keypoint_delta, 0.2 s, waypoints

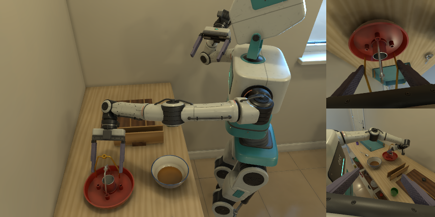R 205 537 1118, -45 50 -74, -82 10 56, 128. L -229 820 658, -2 69 -72, 100 1 -2, 101. Base. Camera 930, 0 61 79, 100 0 0

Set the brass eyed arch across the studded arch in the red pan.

R500500500 L499517490491499499511502501
